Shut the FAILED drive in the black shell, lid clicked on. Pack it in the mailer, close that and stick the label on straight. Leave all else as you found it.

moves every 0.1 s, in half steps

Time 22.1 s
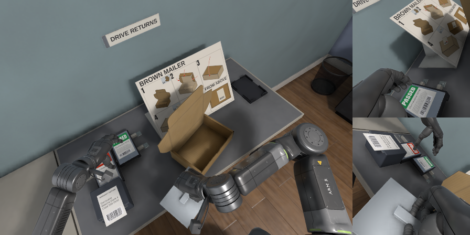C556 R494680298500600500419500559007t518530608i519560610m506545563r490543556l478542551e583645323 L426681337514596525489527404087t515504624i521402626m504402625r487402622l472401605e392663231

L497550503507446480500t500502500m500498500r500498500l500499500
L499534503505460485500
L501520502503474490500
L501508502502486495500
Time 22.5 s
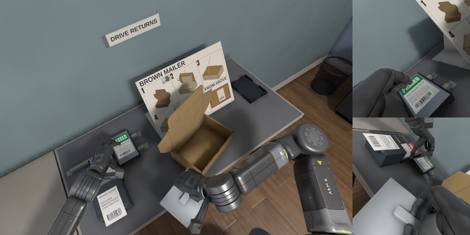C556 R494680298500600500419500559007t518530608i519560610m506545563r490543556l478542551e583645323 L425689338516593533520530407091t515506624i521401626m504400625r487400622l472401605e392668228

hold
hold
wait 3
L501496497
hold
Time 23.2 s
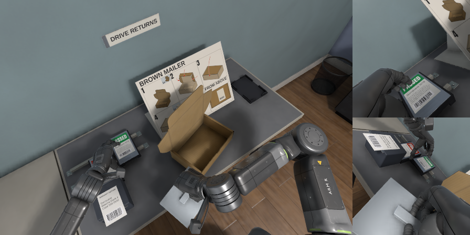C556 R494680298500600500419500559007t518530608i519560610m506545563r490543556l478542551e583645323 L425690339516593534522530407091t515506624i521401626m504400625r487400622l472402605e392668228

hold
hold
L502502499
L502510499500498500500
L504520500500496500500
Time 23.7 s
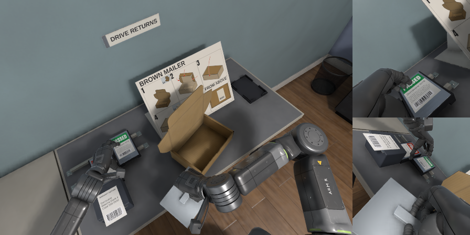C556 R494680298500600500419500559007t518530608i519560610m506545563r490543556l478542551e583645323 L424691338516593534523530407091t515506624i521401626m504400625r487400622l472402605e392668228

L506528500500494500500
Rt499520485i505475480 L501530497
L495524493500496500500
L483512489
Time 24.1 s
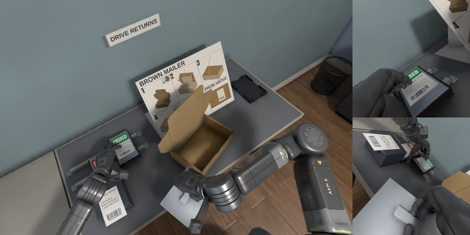C556 R494680298500600499419500559007t518530608i519560610m506545563r490543556l478542551e583645323 L424696338515593535526530408091t515506624i521401626m504400625r487400622l472402605e392671227

L477502485
L470498483
L470498482
L468498482
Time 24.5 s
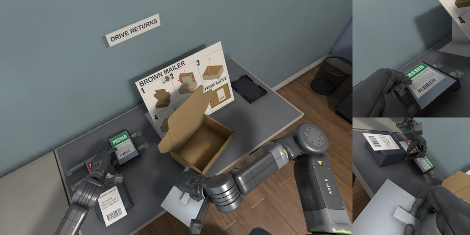C556 R494680298500600500419500559007t517530608i519560610m506545563r490543556l478542551e583645323 L419697336515593535526530408091t517506624i521401626m504400625r488400622l472402605e391669222

L470496482t497501500
L475488486
L483476489i500499500m500499500r500499500l500498499
L493460494501504502500t497501500
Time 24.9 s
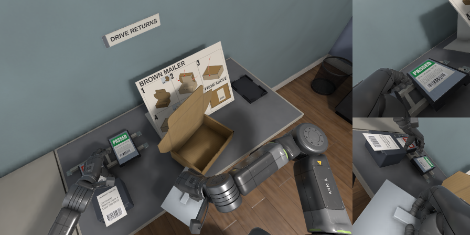C556 R494680298500600500419500559007t516530608i519560610m506545563r490543556l478542551e583645323 L414695333515593535527530408092t516507624i521400626m504400625r487399622l472401605e390666218

L498452494500512506500t497503499i500497500m500497500r500497500l500496498
L496460489499530513500t498504498i500496499m500496500r500496500
L487476483498546522500t501502499i500498499r500497500
L481488479498558529500t502506498i500495498m500494499r500494499l500496497
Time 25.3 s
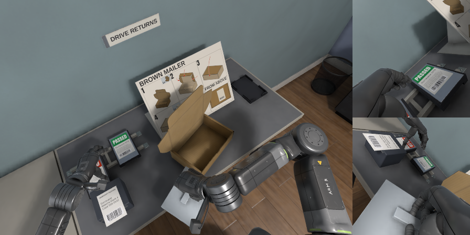C556 R494680298500600500419500559007t516531608i519560610m506545563r490543556l478542551e583645323 L412688331513594531506531405096t513510623i522397625m504396625r487395622l472398603e389663217

L480494475497564533500t502500501i499500500m500499500r500501500l500499500
L477496474498568535500t501504499i500495498m500496499r500496498l500497498
L479496474498568535500t500501499i499500500m500500501r500499500l499498499
L479496474497568533500t500506497i500494497m500494497r500493497l499494496
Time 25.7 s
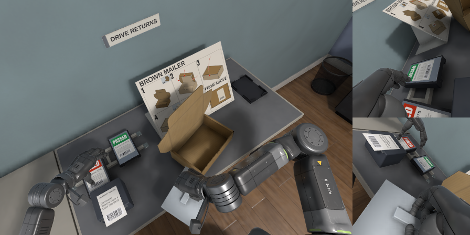C556 R494680298500600500419500559007t516531608i519560610m506545563r490543556l478542551e583645323 L406688326504596526458525413096t515513622i521393623m504392625r487392620l472395602e389662217

L481496473497568533500t500503499i500499500m500501500r500500501l500499500e502496527
L481498473497566533500t500504498i500495497m500495497r500496498l500496497
L482498475497562531500i500497498
L487498482498546524500t500506496i500492494m500491494r500492494l500491493
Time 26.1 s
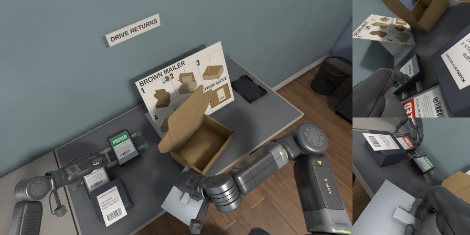C556 R494680298500600500419500559007t516531608i519560610m506545563r490543556l478542551e583645323 L402688321494597525420510441096t515518620i521390623m504388622r487388619l472391599e390661222

L491496488500532517500t501511493i500487491m500489492r500492494l499490491
Rt502519486i505475479 L497496493499514509500t500510494i500490492m500491494r500491494
Lt497506496r500494496
Lt499502498
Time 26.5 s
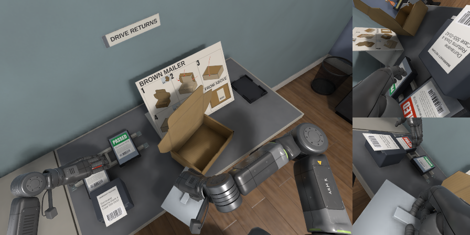C556 R494680298500600500419500559007t516530608i519560610m506545563r490543556l478542551e583645323 L400688319490596526412504453096t515528614i521378614m504378615r487378612l472384593e390661225

L502498499
Lt501500500
L502504499
L504514500
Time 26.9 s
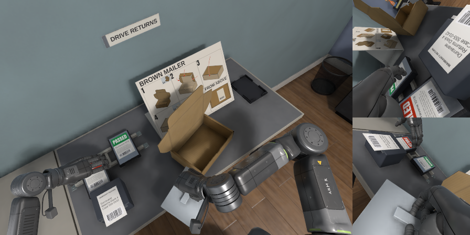C556 R494680298500600500419500559007t517530608i519560610m506545563r490543556l478542551e583645323 L400688319490596526412504452096t515529613i521378614m504377615r487377611l472383593e390661225

L505528502
L507540506502500499500
L505542507
L502536506
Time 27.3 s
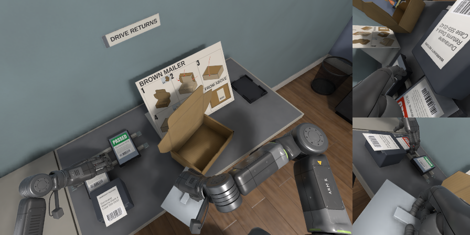C556 R494680298500600500419500559007t517530608i519560610m506545563r490543556l478542551e583645323 L401696320491596526412504452096t515529613i521378614m504377615r487377611l472383593e390664224

L501526504
L501516502
L502506499
L502500499
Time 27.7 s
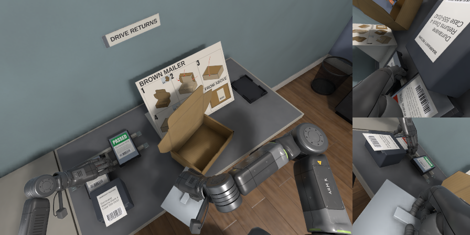C556 R494680298500600500419500559007t517530608i519560610m506545563r490543556l478542551e583645323 L400700321490596526412504452096t515529613i521378614m504377615r487377611l472383593e391665225

hold
L502498499t500497501i500503502m500503502r500503502l500504503
Lt500493504i500509506m500509506r500509506l500509507
Lt500488507i500512508m500512508r500512508l500511508
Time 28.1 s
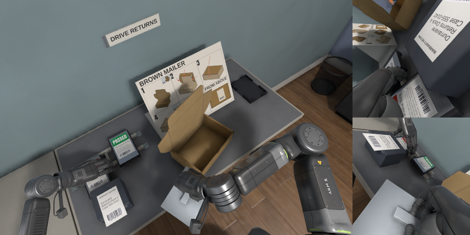C556 R494680298500600500419500559007t517530608i519560610m506545563r490543556l478542551e583645323 L400700321490596526412504452096t515524616i521383618m504383619r487383615l472392600e391666225

Lt500489507i500512507m500512507r500512507l500510506
Li500511506m500512505r500512505l500509505
Lt500496502i500511504m500512502r500511503
Lt500494502i500511502m500511501r500509501l500504502
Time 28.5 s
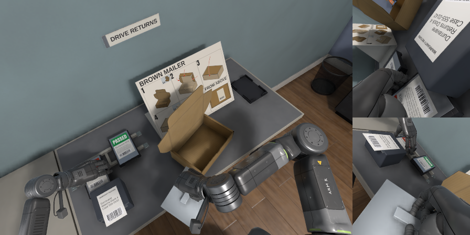C556 R494680298500600500419500559007t517530608i519560610m506545563r490543556l478542551e583645323 L401700321491596526412504453096t515515622i521396625m504398625r487398622l472404606e391666225

Lt500493502i500498499m500511500r500511500
Lt501481504i500502501m500502501r500501500l500496498
Lt501462504i500512503m500506501r500502501
Lt502448501i499524504m501512501r501503501
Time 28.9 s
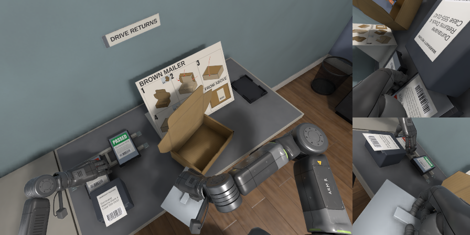C556 R494680298500600500419500559007t517530608i519560610m506545563r490543556l478542551e583645323 L400700321490596526412504453096t515509623i521396624m504398625r487398621l473402606e391665225

Lt501452500i499525504m501516500r501509502
Lt501448500i499532504m501523499r501510502l500502501
Ll500504502
Lr501509501
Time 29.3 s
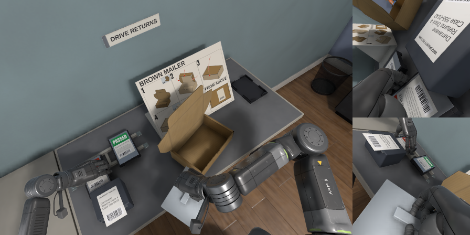C556 R495680298500600500419500559007t517530608i519560610m506545563r490543556l478542551e583645323 L401700321490596526412504453096t515511623i521396625m504398625r487398622l473405607e391665225

Lt501446500
L500498500
Rt502519487 L499494503499500498500
L496488508497500497500
L492478514492500495500
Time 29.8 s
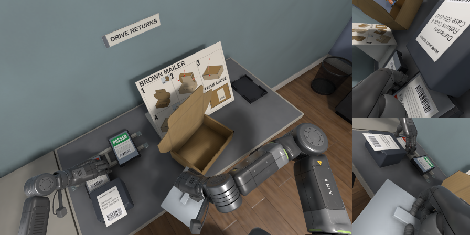C556 R494680298500600500419500559007t517530608i519560610m506545563r490543556l478542551e583645323 L400700322491597524412504452096t516511623i521397625m504399625r488398622l473406607e391666226

L489470521489500493500
L486460526486500490500
L488460526486500490500
L494460517487500494500t498446499i500530503m500521499
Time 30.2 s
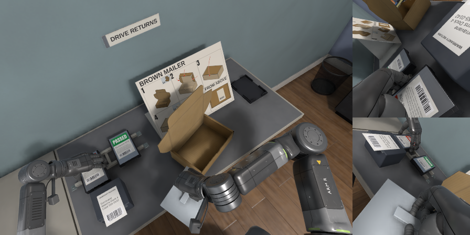C556 R494680298500600499419501559007t517530608i519560610m506545563r490543556l478542551e583645323 L397696326496599516412504452096t517511623i521397625m504399625r488399622l473406607e394664238

L496472508492500496500
L501480502
hold
L504490499
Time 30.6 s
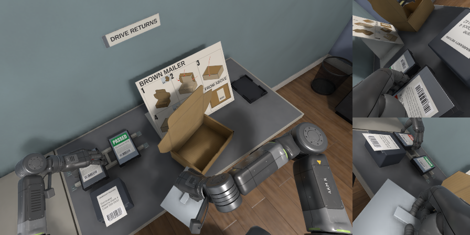C556 R494680298500600500419500559007t517530608i519560610m506545563r490543556l478542551e583644323 L396693328499599511412504452096t516511623i521397625m504399625r488398622l473406607e395662242

hold
Lt497446500r500509501
R506496500 L506484498
R511494500500498500500 L508474499
R518490502500496500500 L515458501
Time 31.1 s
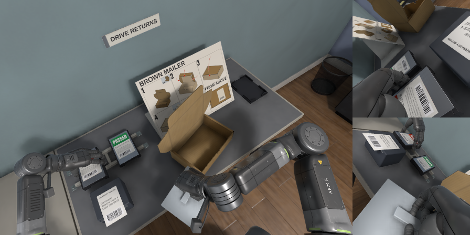C556 R495680298500600500419501558007t517530608i519560610m506545563r490543556l478542551e584644323 L397691328499599511412504452096t514512623i521398625m504399625r487399622l473406607e395662242

R525488503500494500500 L527444503e500478506
R532486505501492502500 L544432505e501476508
R533486509501492502500i506475478 L559438503t503520499i500502498m500508501r500516499l500508502e501478515
R536486510500492500500 L576432508t502529500i500492498m500498501r500509499e506482515
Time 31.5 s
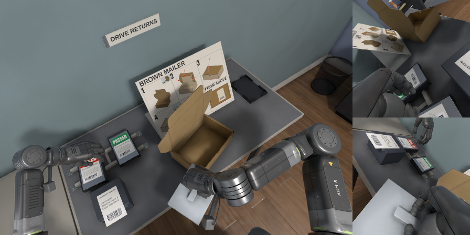C556 R501678300500600500416500554007t517530608i518560610m506545563r490543556l478542551e591645322 L406678329498599511412504452037t514474626i521424627m504421625r488415622l473411609e395657244

R531488508499492498500 L569440506t502530499i500486498m500491500r500500499l500501500e506482515
R518492502 L541462502500502500500t501517498i500486499m500487499r500490500l500493498
Lm500491500
hold
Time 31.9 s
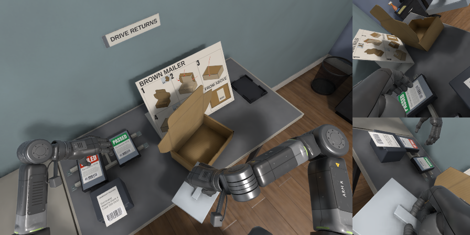C556 R504677301500600500414501551007t518530608i518560610m506545563r490543556l478542551e596645321 L413672330498599511412504453074t515497624i521409625m504408625r488408622l473406607e396655246

L501498497t500502500
Lt500500501i500501500m500501500r500501500l500501500
L497502497t500505500i500495500m500496500r500496500l500497499
L486510497500502500500t500501500i500499500m500499500r500499500l499500500
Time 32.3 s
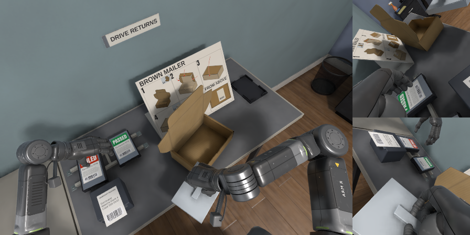C556 R504677301501600500414501551007t518530608i518560610m506545563r490543556l478542551e595645321 L413672329498599511412504453079t515500624i521406625m504406625r488406622l473404607e396655246

L466526494500504500500t500505500i500495500m500495500r500494500l500496498
L449540489500506500500t500505500i500495500m500499500r500499500l500499500
L436550488500506500500t500506500i500494500m500494500r500494500l500495498
L434552489500506500500t500504500i500495500m500498500r500498500l500499500
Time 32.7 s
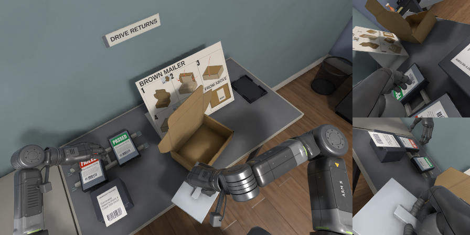C556 R504677301501600500414501551007t518530608i518560610m506545563r490543556l478542551e595645321 L402681328500599511410505456091t515507624i521400625m504402626r488401622l472401605e396657245

L447542490t500504500i500496500m500493500r500493500l500495498
L465530492500504500500t500508497i500493497m500489498r500490498l501496497
L483514494t500513494i500488494m500485495r500485495l500490494
L495502498t500515492i500484491m500483491r500485492l500486491
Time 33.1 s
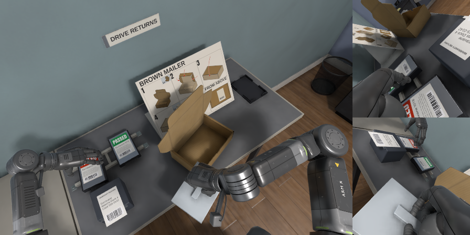C556 R504677301501600500414501551007t518530608i518560610m506545563r490543556l478542551e596645321 L395687327500599511409505458096t515517620i521392623m504388622r487388619l473395602e396659245

Lt500515492i500483490m500487492l498484488
Lt497509494i500490492m500491494r500491494l499489491
Lt500505496m500496497
Ll500497497
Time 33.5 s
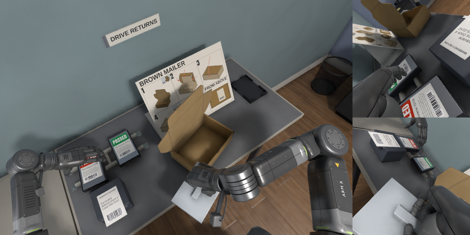C556 R504677301501600500414501551007t518530608i518560610m506545563r490543556l478542551e596645321 L395687327500599511409505458096t514529613i521378614m504377615r487377612l472382591e396659245

L504500499t501500500
L504512499l500499499
L502524499501500502500
L503536501
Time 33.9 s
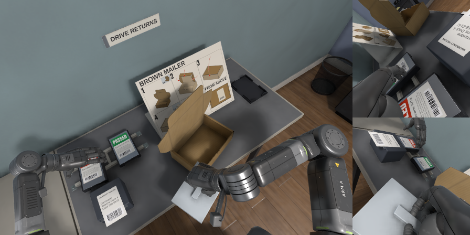C556 R504677301501600500414501551007t518530608i518560610m506545563r490543556l478542551e595645321 L395690327499599511409504458096t515529614i521378614m504377614r487377611l471381590e396660245

L503540503
L505540502
L503530501
L502518499
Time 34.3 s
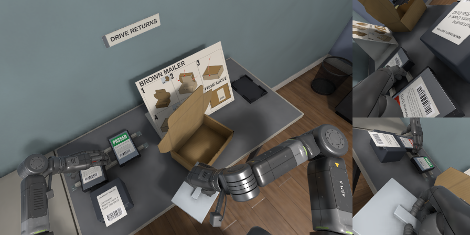C556 R504677301501600500414501551007t518530608i518560610m506545563r490543556l478542551e595645321 L395698328499599511409504458096t515529613i521378614m504377614r487377611l471381590e396664244

L502508499
hold
hold
Lt500499500i500501501m500501501r500502501l500502502
Lt500494504i500507505m500507505r500508505l501507506
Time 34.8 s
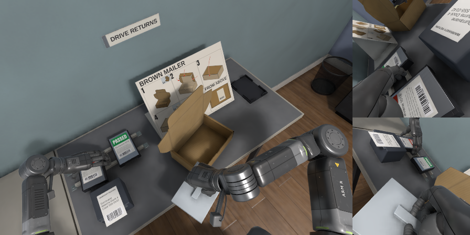C556 R504677301501600500414501551007t518530608i518560610m506545563r490543556l478542551e595645321 L395699328499599512409504458096t515529613i521378614m504377615r487377611l471381590e396664244

Rt499520487i506475478 Lt500489507i500512508m500512508r500513508l501511509
Lt500491505i500513508m500512508r500512508l500511508
Lt500494503i500513507m500512506r500511505l500510507
Lt500497501i500512504m500512503r500512503l500510506
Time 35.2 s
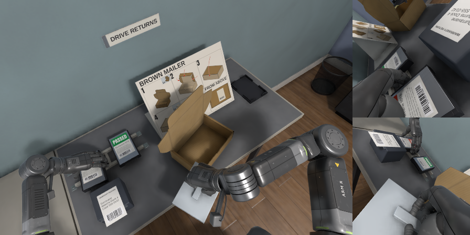C556 R504677301501600500414501551007t517530608i518560610m506545563r490543556l478542551e595645321 L395699328499599512409504458096t515519619i521390622m504389623r487390620l472393600e396664244

Lt500495503i500512503m500512502r500511501l500508505
Lt500494503i500498499m500511500r500511500
Lt501497501m500505500r500505500
Lt501488503i500507501m500501500r500501500l501504502
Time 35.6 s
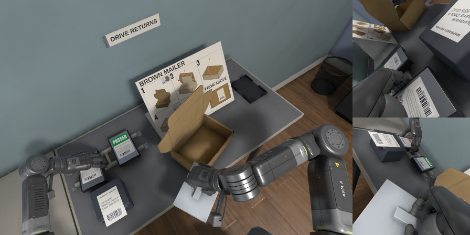C556 R504677301501600500414501551007t516530608i519560610m506545563r490543556l478542551e595645321 L395699328499599511409504458096t515518621i521395624m504402625r487402621l472402606e397664244

Lt500474505i500518503m500505500r500504501
Lt500462505i499524503m500509500r500506501
Lt499462504m501512500r501508501
hold
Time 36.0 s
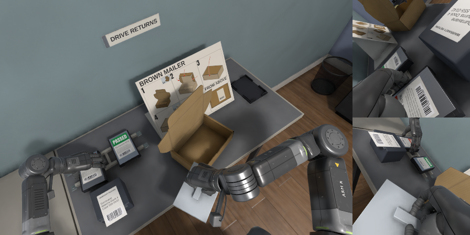C556 R504677301501600500414501551007t516530608i519560610m506545563r490543556l478542551e595645321 L395699328499599511409504458096t515513622i521400625m504401625r487401621l473405607e396664244

hold
L502464499e499480503
L502434499
L502428499
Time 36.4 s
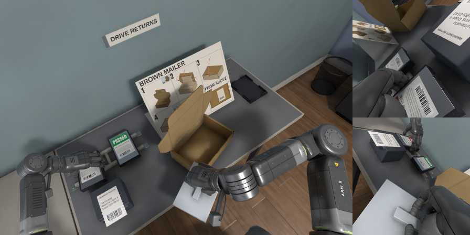C556 R504677301501600499414501551007t516530608i519560610m506545563r490543556l478542551e595645321 L394695328499599511409504458096t516513622i521400625m504401625r488401621l473405607e396662245

L506448498
Lt498463503m500512500
L504484499
hold
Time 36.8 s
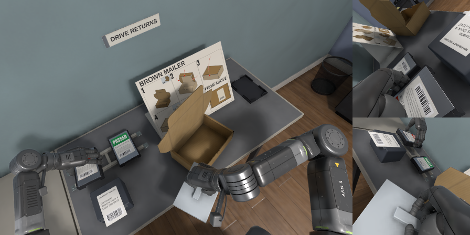C556 R504676301501600500414501551007t516530608i519560610m506545563r490543556l478542551e596645321 L395689328499599511409504458096t516513622i521400625m504400625r488401621l473405607e396660245

hold
Lt496464503i500521502m500513500
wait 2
L506490498
hold
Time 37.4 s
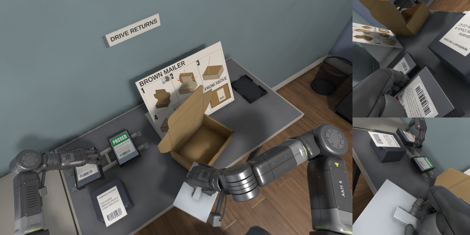C556 R504677301501600500414501551007t516530608i519560610m506545563r490543556l478542551e596645321 L395689328499599511409504458096t515513622i521400625m504400625r488401621l473405607e396660245

hold
hold
L503498497
L503508497
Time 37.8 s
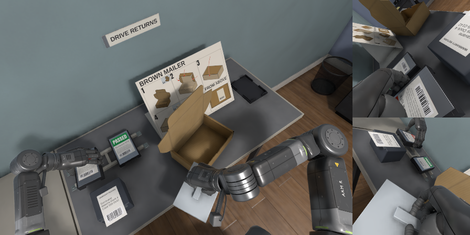C556 R504677301501600500414501551007t516530608i519560610m506545563r490543556l478542551e596645321 L395690328499599511409504458096t515513622i521400625m504400625r488401621l473405607e396660245

L501522497500498500500
L501528497
L501528497
L503520497501500502500
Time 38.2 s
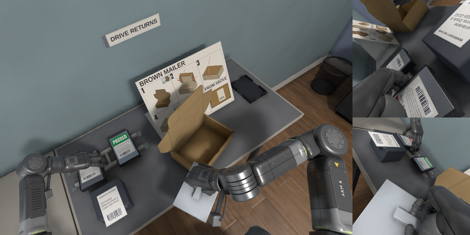C556 R504677301501600499414501551007t516530608i519560610m506545563r490543556l478542551e596645321 L395697328500599511410504458096t515513622i521400625m504400625r488401621l473405607e396663244

L504510499t496463503i500522502
L504502499
hold
L503500497t497473504i500516503m500510501r500507501
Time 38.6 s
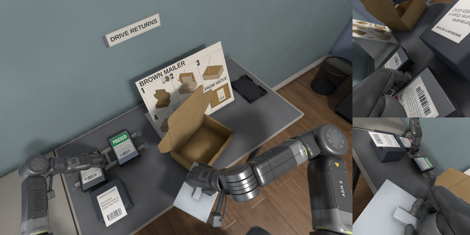C556 R504677301501600500414501551007t516530608i519560610m506545563r490543556l478542551e596645321 L395699328499599512410504458096t514513622i521400625m504400625r488400621l473405607e396664244

Lt499491502i500505501m500504500r500503501
L501500497t501500500i500499500m500499500r500499500
Lt501501500i500499500m500499500r500499500l500499499
Rt502519487 Lt501501500i500499500m500498500r500498500l500498499
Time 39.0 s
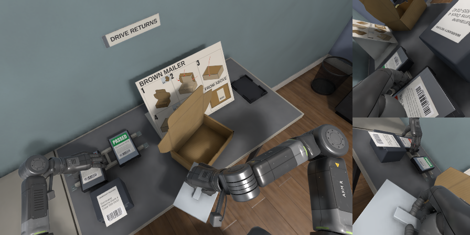C556 R504677301501600500414501551007t516530608i519560610m506545563r490543556l478542551e596645321 L395699328499599512410504458096t514516621i521397625m504398625r488398621l473406607e396664244

Lt500501500i500499500m500498500r500498500l500497499
Lt500502499i500495499m500495500r500494500l499493497
Lt501507497i500490496m500490497r500490497l499485491
Lt501507496i500490495m500490496r500490496l500487492
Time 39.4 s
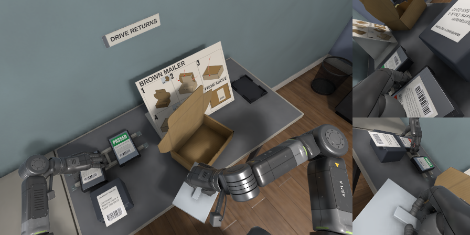C556 R504677301501600499414501551007t517530608i519560610m506545563r490543556l478542551e595645321 L395699327499599511410504457096t515521620i521390623m504391624r488390620l472396602e396664244

L504496499t501503498l500491494
Lt500498500i500497498l499494496
Lt500496501i500498498
Li500498498
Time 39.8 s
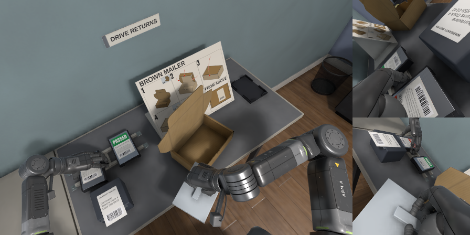C556 R504677301501600500414501551007t517530608i519560610m506545563r490543556l478542551e595645321 L395699328499599511410504458096t515520619i521391623m504386621r488386617l472389598e396664244

Li500497498
Li500496497
Li500496497
Li500496497
Li500496497
Li500496497
L502496499499500498500i500496497
L501498502497500497500i500496497
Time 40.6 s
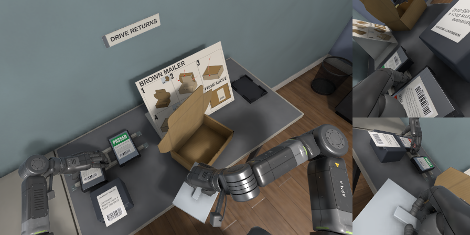C556 R504677301501600500414501551007t517530608i519560610m506545563r490543556l478542551e595645321 L395699328500599511410505457096t515520619i521391623m504386621r488386617l472389597e396664244

L498498507492500496500
L497498510488500496500
L499496509i501496497
Li501496497
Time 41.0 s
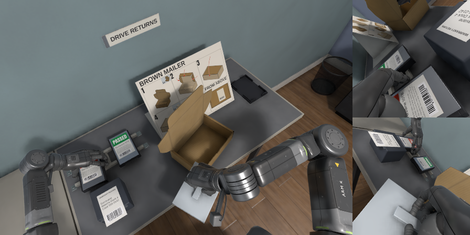C556 R504677301501600499414501551007t517530608i519560610m506545563r490543556l478542551e595645321 L394699329502600505410504457096t515520619i521391623m504386621r488386617l472389597e399663250

Li500496497
Lt500497502i500504502m500503502r500502502l500508505
Lt500492505i500512503m500509504r500508504l501512508
Lt500488505i500513502m500513503r500512504l501512507
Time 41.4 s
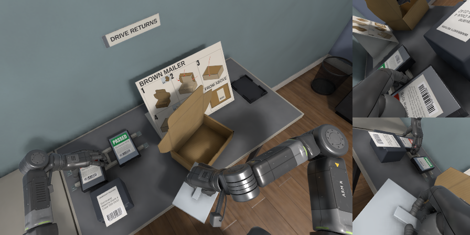C556 R504677301501600500414501551007t517530608i519560610m506545563r490543556l478542551e595645321 L394699329502600505410504457096t515516621i521398625m504392624r488391620l472398603e399663250

Lt500488504i500502501m500512502r500513502
Lt501496501i500499500m500499500r500509501
Lt501483505i500513503m500499501
Lt501470505i499526503m500504501r500505501
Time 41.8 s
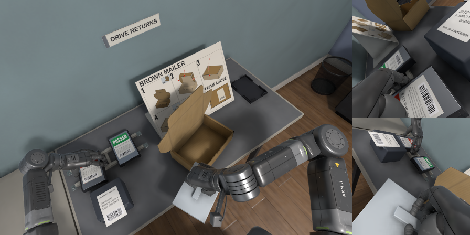C556 R504677301501600500414501551007t517530608i519560610m506545563r490543556l478542551e595645321 L394699329502600505410504457096t515516622i521397625m504396625r488400621l473402606e399662250

Lt500462505i500526502m500507501
Li500523502
Lt501462505m500505501r500505501
Lt501462504i499523502r500506501
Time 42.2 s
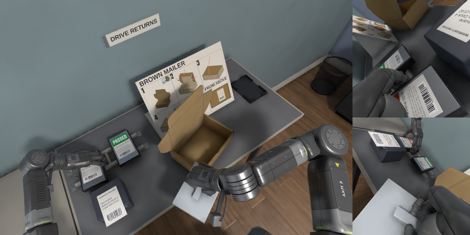C556 R504677301501600500414501551007t517530608i519560610m506545563r490543556l478542551e595645321 L394699329501600505410503457096t515513623i521399625m504398626r487398621l473402606e399662250

Lt501461504i499524502m500507500
hold
Lt501460504i499526503m500508501r500507501
L501482497
L501450497
L504432499
